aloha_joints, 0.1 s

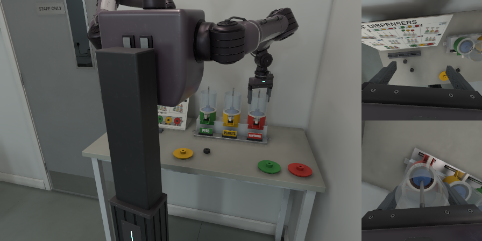R joints 100 25 -126 61 -66 23 -92, 617 -252 1073, 0 0 -100, -64 77 0, 91. L joints 129 31 -130 82 -78 34 132, 559 247 1260, 0 0 -100, 0 -100 0, 110. Torso joints 913. Base. Camera -650 -433 1491, 82 41 -39, 44 -90 -2
[2.252, 0.549, -2.263, 1.428, -1.364, 0.600, 2.311, 1.00, 1.748, 0.440, -2.192, 1.056, -1.151, 0.401, -1.613, 0.82, 0.913, 0.000, 0.000, 0.000]

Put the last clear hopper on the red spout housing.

[2.252, 0.549, -2.263, 1.428, -1.365, 0.600, 2.311, 1.00, 1.749, 0.441, -2.193, 1.056, -1.152, 0.402, -1.615, 0.97, 0.913, 0.000, 0.000, 0.001]
